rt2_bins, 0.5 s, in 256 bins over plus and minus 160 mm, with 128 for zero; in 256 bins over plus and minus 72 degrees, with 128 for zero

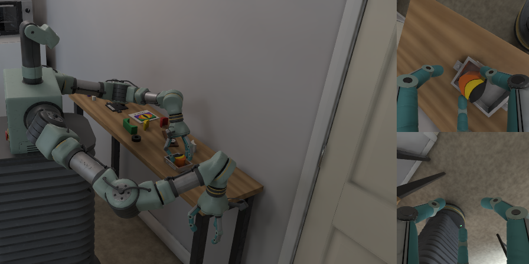R 475 -574 93, 0 4 -100, -87 -50 -1, 70, tips 0 -43 147, 38 22 147, -37 22 147. L 585 -82 53, 10 -43 -90, -96 19 -20, 69, tips 0 42 146, 39 -23 146, -35 -21 147. Base. Camera -59 -1489 971, 40 80 -46, 91 -39 11

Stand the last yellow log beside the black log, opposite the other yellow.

0 128 128 128 128 128 128 129 128 128 128 128 128 128 128 128 128 123 155 161 124 127 134 129 128 128 128 127 129 128 128 128 128 128 128 128
